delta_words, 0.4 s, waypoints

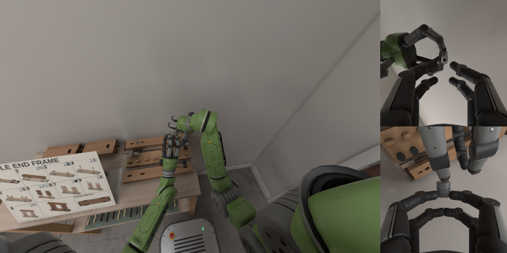R -62 485 431, -46 70 55, -85 -53 -4, 17, tips 19 -16 130, 18 17 130, -18 6 130, -18 -6 130. L -91 500 368, 6 -55 83, -49 71 51, 23, tips 18 19 146, 18 -19 147, -18 -19 147, -18 20 146. Base. Camera 1586, 0 75 66, 100 0 0

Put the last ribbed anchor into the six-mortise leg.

R right 0 close 15t500504498i500493497m500494496r500506496 L right 6 up 8 away 17 tipaway 0 open 1t500500500i500500499m500500499r500500500 B500500500
